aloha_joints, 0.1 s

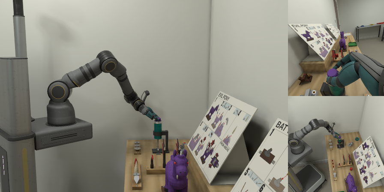R joints 35 53 40 101 82 -89 30, 501 -208 182, 55 -61 -57, -74 -67 0, 14, tips 14 20 104, 13 56 106, 6 38 53. Torso joints 577. Base. Camera -551 -1347 540, 64 76 -15, 76 -64 0
[0.613, 0.926, 0.699, 1.759, 1.439, -1.555, 0.521, 0.18, 0.014, 0.020, 0.104, 0.013, 0.056, 0.106, 0.006, 0.038, 0.053, 0.577, 0.000, 0.000, 0.000]

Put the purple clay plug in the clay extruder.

[0.613, 0.925, 0.699, 1.760, 1.439, -1.555, 0.522, 0.00, 0.014, 0.026, 0.103, 0.013, 0.050, 0.105, 0.006, 0.038, 0.053, 0.577, 0.000, 0.000, 0.000]
